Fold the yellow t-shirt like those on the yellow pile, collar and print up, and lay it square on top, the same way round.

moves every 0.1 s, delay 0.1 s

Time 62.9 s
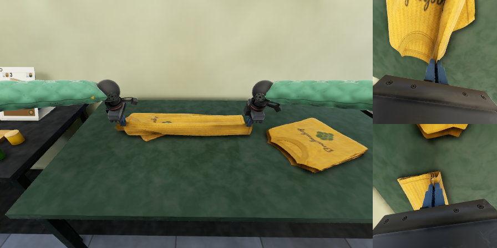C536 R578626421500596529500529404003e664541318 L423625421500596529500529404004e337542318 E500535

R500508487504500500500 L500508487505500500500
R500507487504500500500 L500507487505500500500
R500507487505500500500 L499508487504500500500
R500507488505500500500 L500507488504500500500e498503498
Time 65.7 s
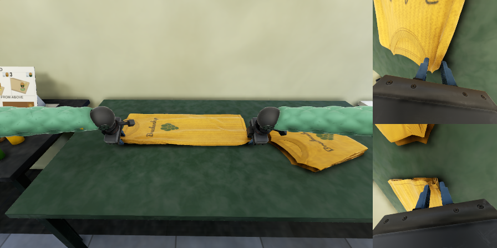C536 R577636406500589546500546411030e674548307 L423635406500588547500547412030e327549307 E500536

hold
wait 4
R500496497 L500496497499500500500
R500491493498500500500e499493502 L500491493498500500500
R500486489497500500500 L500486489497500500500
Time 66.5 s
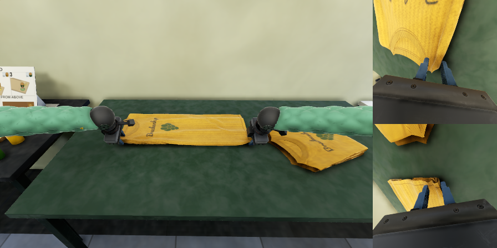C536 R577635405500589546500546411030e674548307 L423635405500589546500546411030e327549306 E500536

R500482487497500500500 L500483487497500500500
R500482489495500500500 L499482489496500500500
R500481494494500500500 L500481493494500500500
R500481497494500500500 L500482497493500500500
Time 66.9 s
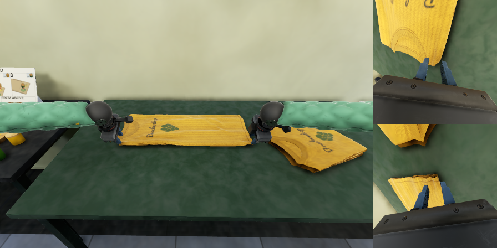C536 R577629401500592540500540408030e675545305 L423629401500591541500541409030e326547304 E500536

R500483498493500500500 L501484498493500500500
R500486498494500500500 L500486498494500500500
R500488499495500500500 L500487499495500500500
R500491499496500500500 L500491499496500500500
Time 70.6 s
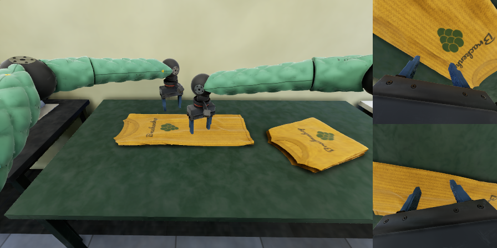C536 R515620403500600500407500463072e625533348 L483619449500600500407500463072e396541358 E500535

R480505501500511500500 L521505512500511500500
R482505501500511500500 L518506510500511500500
R484505501501511501500 L516507508500511500500
R487506500501510501500 L513508506501510500500
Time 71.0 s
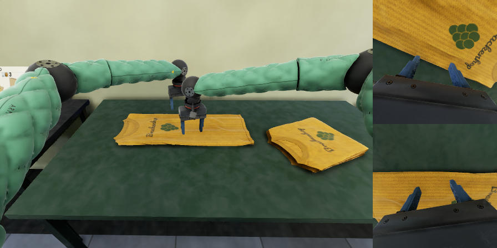C536 R506623404501600500402500481072e617534353 L492622455500600500402500479072e407545362 E500536

R489508500500509500500 L511508506501509500500
R490512500500507500500 L509511505500508500500
R492516500500506500500 L507516503500507500500
R494518500500505500500e487513507 L505519502500506500500
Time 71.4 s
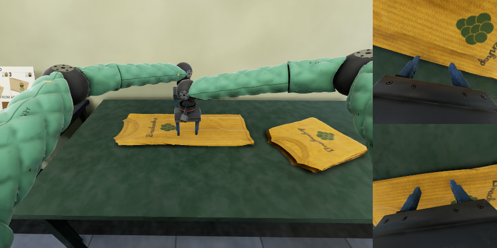C536 R501627404500600500400500494072e612537355 L497626458500600500400500493072e414548364 E500536

R495516500500505500500e489512506 L504517502501505500500
R497509499 L502509500
L500502499
hold
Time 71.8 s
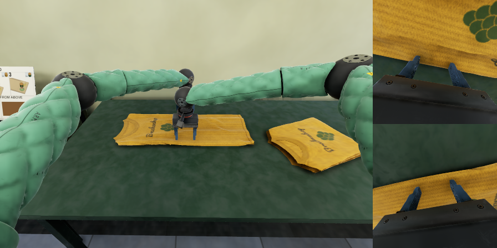C537 R499634405500600499400500500072e610540356 L499634459500600500400500500072e417553364 E500536

hold
R499500499 L499500499
R499505499 L500504499
R500509499 L500509499
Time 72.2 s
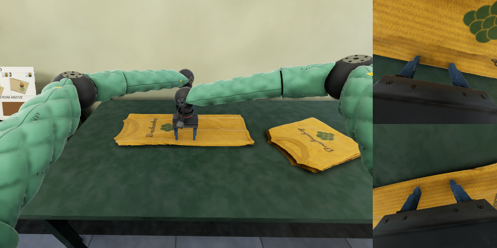C536 R499634405500600500400500500072e610540356 L499634459500600501400500500072e417553364 E500536

R500510499 L500510499
R500509500 L499509499
R499507499 L499506498
R500505499 L499505498
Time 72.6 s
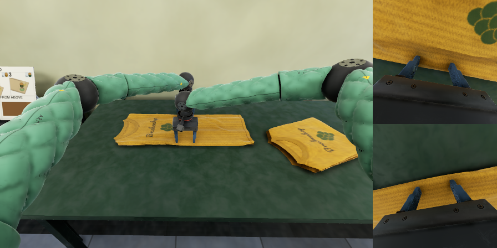C536 R499639405500600500400500500072e609543357 L499638459499600501400499500072e418556364 E500536

R500504499
L500501499
R500503499 L500502499
R500502499
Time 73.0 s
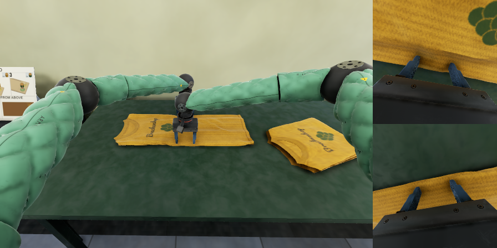C536 R499640405500600500400500500072e609544357 L499640460500600501400500500072e418557365 E500536

L500502499
hold
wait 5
R500502499500500500491 L500502498500500499491
hold
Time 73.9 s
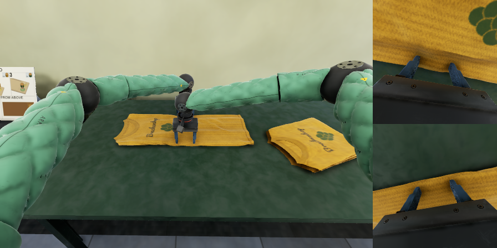C536 R499640405500600500400500500072e609544358 L499640460500600500400500500072e418557365 E500536

R500502499500500500491
hold
R500501498500500500491 L500502499500500500491
hold
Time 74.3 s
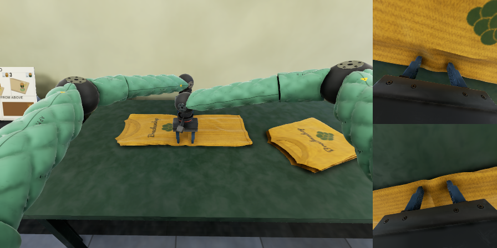C536 R499640405500600500400500500050e609544357 L499640460500600500400500500056e418557365 E500536

R500502499500500500491 L500502498500500500491
hold
R500502499500500500491 L499501498500501500491
hold
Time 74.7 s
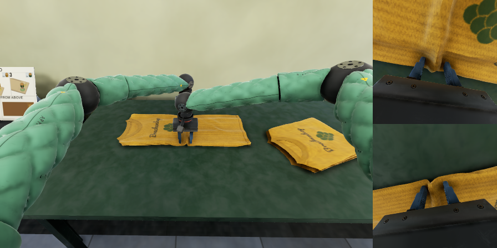C536 R499640405500600500400500500033e609544357 L499640460500600500400500500038e418557365 E500536

R500501498500500500491 L500502499500500500491
hold
R500502499500500499491 L500503498500500500491
L499502498
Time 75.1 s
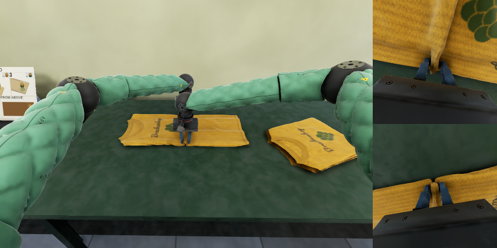C536 R499640405500600500400500500016e609544357 L499640460500600500400500500021e418557365 E500536

R499502499500500500493 L499502498500500500491
R500502499
R500502499500500500496 L500502498500500500494
R500502499
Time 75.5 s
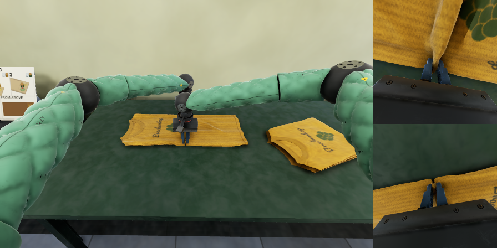C536 R499640405500600500400500500007e609544357 L499640460500600500400500500009e418557365 E500536

L499503498500500500496
hold
R500502499500500500497
L499502498
L499502498500500500497
hold
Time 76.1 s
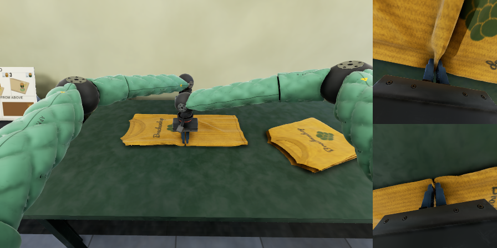C536 R499640405500600500400500500006e609544357 L499640460500600500400500500007e418557365 E500536

hold
L499503499500500500497
hold
L499502498
hold
hold
hold
hold
R500501499
hold
R500502499
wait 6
R499497498 L499497498
R498491498 L498492498
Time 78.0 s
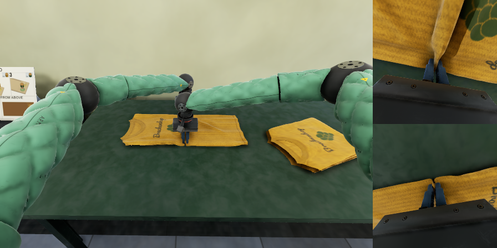C536 R499639405500600500400500500006e609544357 L499640460500600500400500500007e418557365 E500536

R497487499 L497487499
R497484498 L496484498500500500497
R496482498 L496481498
R495481498 L495480499
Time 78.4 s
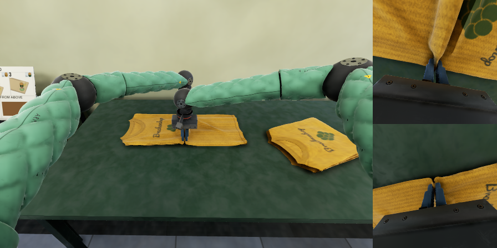C537 R498634404500600500400500500006e609542356 L498635459500600500400500500007e416554364 E500536

R495481498 L495480499
R495480499e492494502 L495480499
R494479499 L495479499
R493478499 L494478499
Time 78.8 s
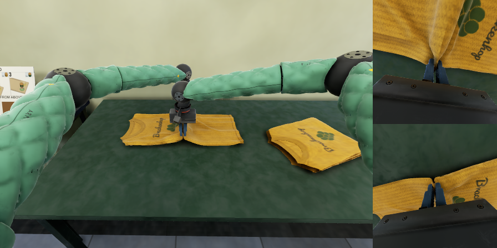C536 R496626404500600500400500500006e609537356 L496626459500600500400500500007e414550363 E500536

R492478499 L492477499
R491477498 L491477499
R490477498 L490477499
R489476499e488493503 L490476499
